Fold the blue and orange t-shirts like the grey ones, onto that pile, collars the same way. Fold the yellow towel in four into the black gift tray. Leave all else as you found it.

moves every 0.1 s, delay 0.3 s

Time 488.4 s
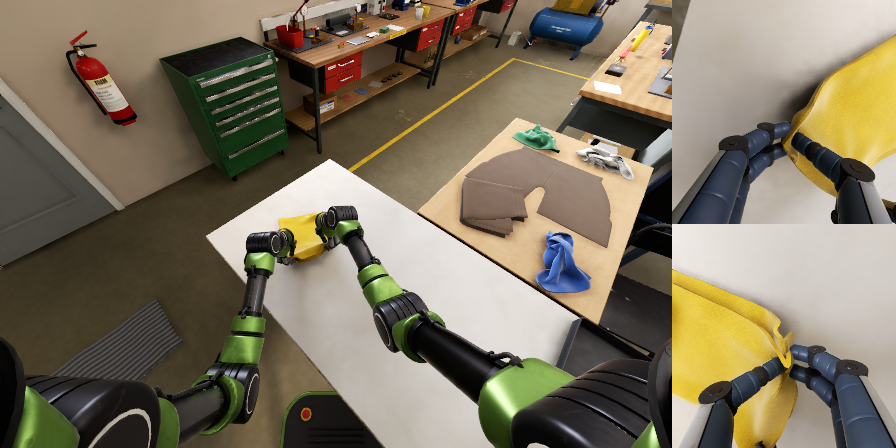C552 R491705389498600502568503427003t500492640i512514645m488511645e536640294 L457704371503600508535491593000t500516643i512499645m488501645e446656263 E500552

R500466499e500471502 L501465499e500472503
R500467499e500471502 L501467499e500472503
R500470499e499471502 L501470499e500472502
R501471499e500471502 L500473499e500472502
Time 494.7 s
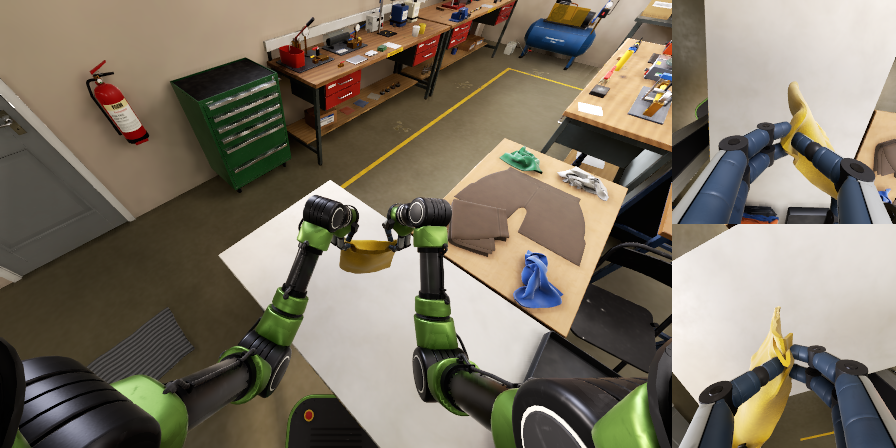C552 R545670366498600503548504412003t500492640i512514645m488511645e555654271 L507666362504600505565493575000t500515643i512499645m488501644e460651276 E500552

hold
hold
hold
hold
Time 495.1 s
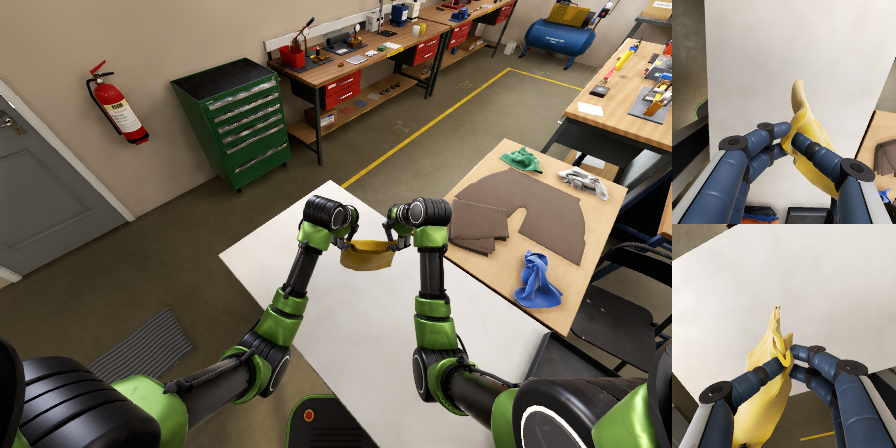C552 R545670366498600503548504412003t500492640i512514645m488511645e555654271 L507666362504600505565493575000t500515643i512499645m488501644e460651276 E500552

hold
hold
hold
hold
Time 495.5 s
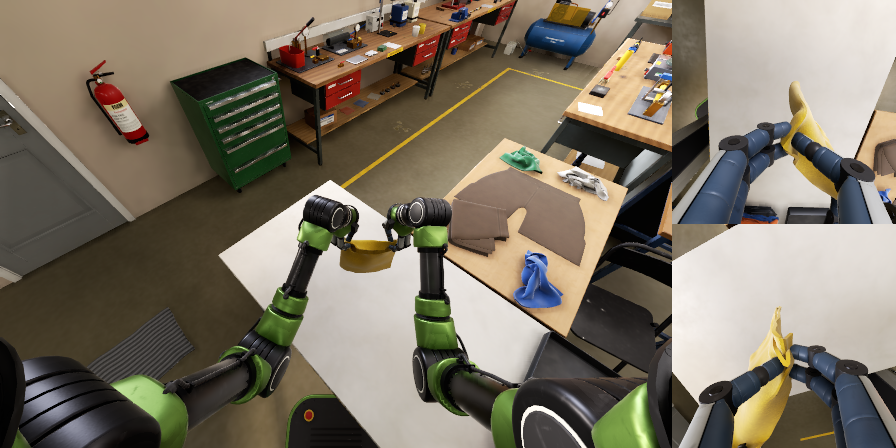C552 R545670366498600503548504412003t500492640i512514645m488511645e555654271 L507666362504600505565493575000t500515643i512499645m488501644e460651276 E500552

hold
hold
B500499500
B499497496
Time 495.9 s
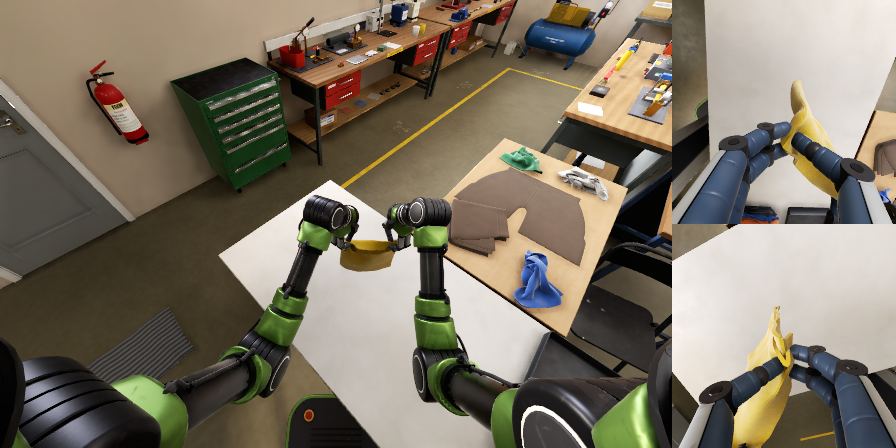C552 R545670366498600503548504412003t500492640i512514645m488511645e555654271 L507666362504600505565493575000t500515643i512499645m488501644e460651276 E500552

B498492487
R501499498500500500500 B497486476
B496480465
B494475456
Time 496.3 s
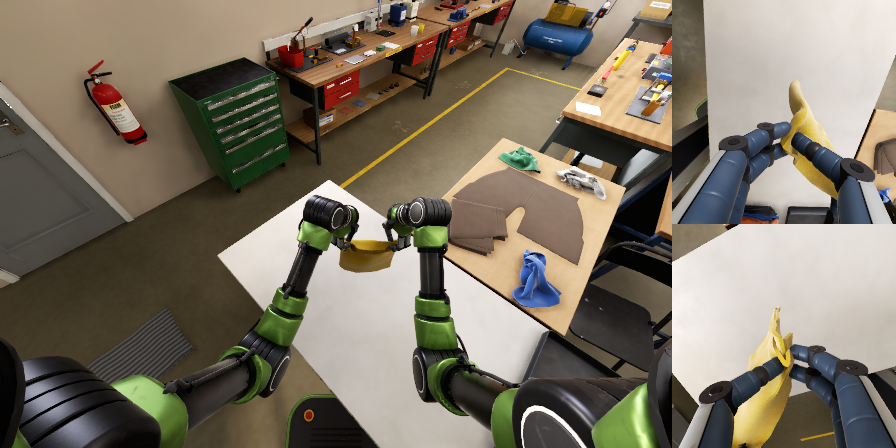C552 R545670365498600503548503412003t500492640i512514645m488511645e555654271 L507666362504600505565493575000t500515643i512499645m488501644e460651276 E500552

L505499498 B493470447
R503499498 B491465439
Rt500519490 B490462433
B489459428
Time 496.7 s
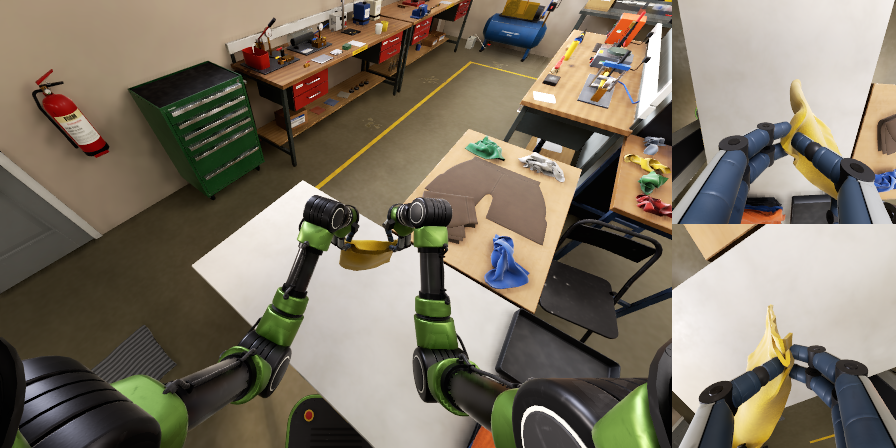C552 R545670365498600503548503412003t500492640i512514645m488511645e556654270 L507666362505600505566493575000t500515643i512499645m488502644e461651275 E500552

B489457424
B488456422
Rm500481491 B488456421
B488456422
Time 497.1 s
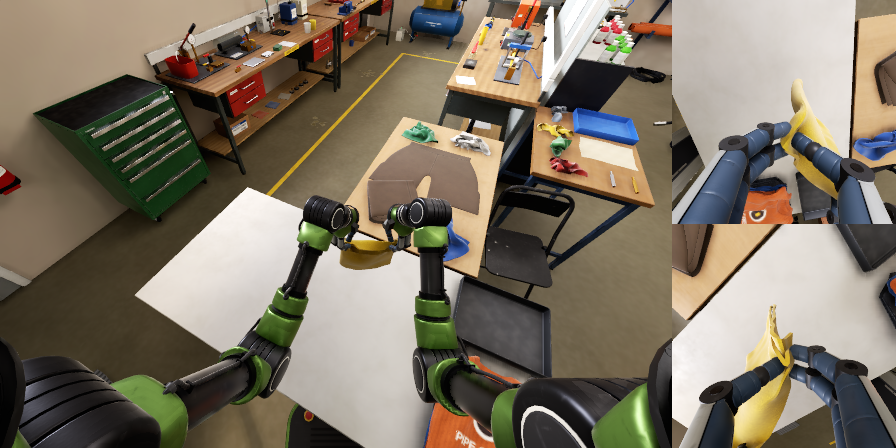C552 R545670365498600503548503412002t500493640i512514645m488511645e555654270 L507666362504600505565493575000t500515643i512499645m488502644e460651275 E500552

Rt500519490 B488457424
Ri500478490 Lm500519489 B489459427
B490462431
B491465438
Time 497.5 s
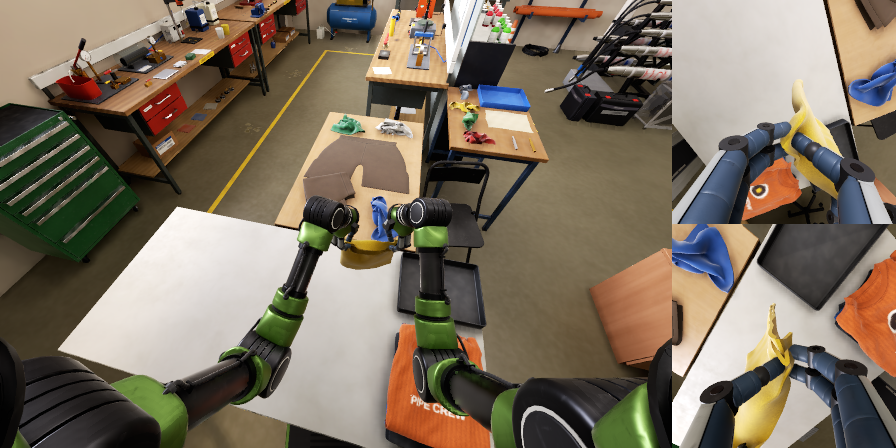C552 R545670365498600503548503412002t500493640i512514645m488511645e550654272 L507666362504600505565493575000t500515643i512499645m488502644e456651274 E500552

B492469446
B494474454
B496479463
B497485473
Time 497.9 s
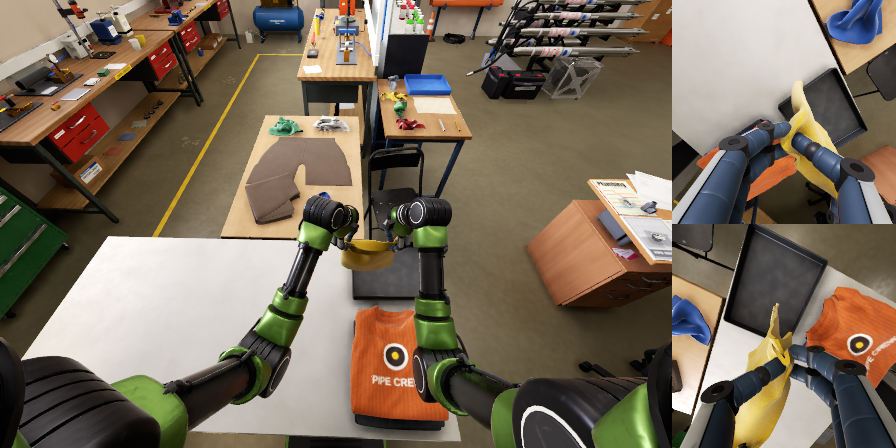C552 R544670365498600503548503412001t500494640i512513646m488511645e551654272 L506666362504600505565494575000t500515643i512499645m488502644e456651275 E500552

Rm500480490 B498491484
hold
hold
hold
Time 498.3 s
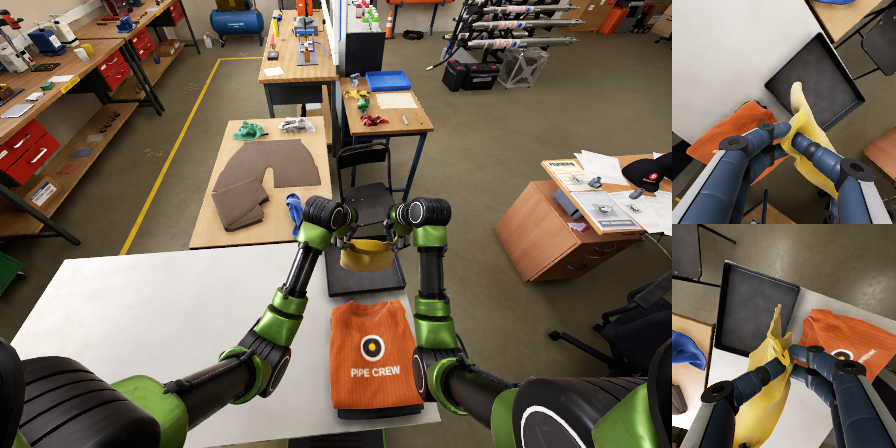C552 R544670366498600503548504412001t500494640i512513646m488511645e553654271 L506666363504600505565493575000t500515643i512499645m488502644e458651276 E500552

hold
hold
hold
hold
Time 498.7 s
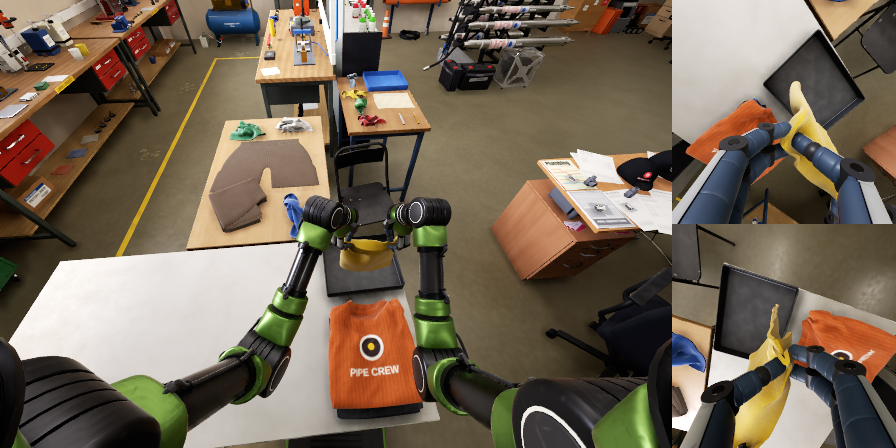C552 R545669366498600503548503412001t500494640i512513646m488511645e555654271 L507666362504600505565493575000t500515643i512499645m488502644e461651276 E500552

hold
R498499499
hold
hold
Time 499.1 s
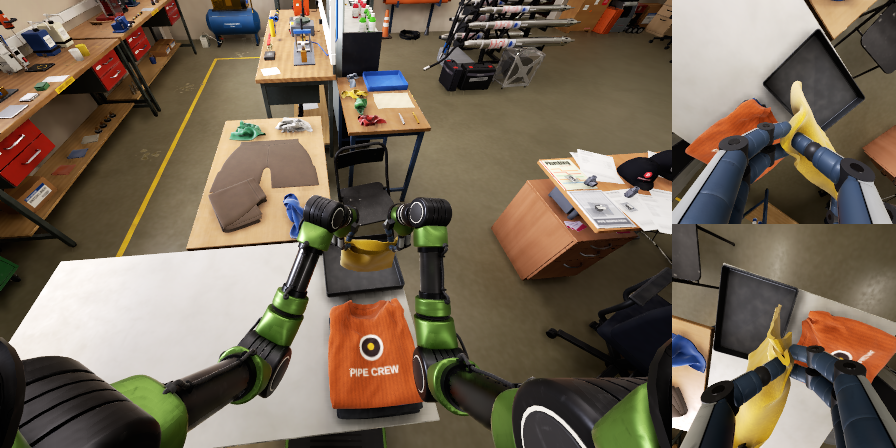C552 R545670366498600503548503412001t500494640i512513646m488511645e554654271 L507666362504600505565493575000t500515643i512499645m488502644e460651276 E500552

hold
hold
hold
hold
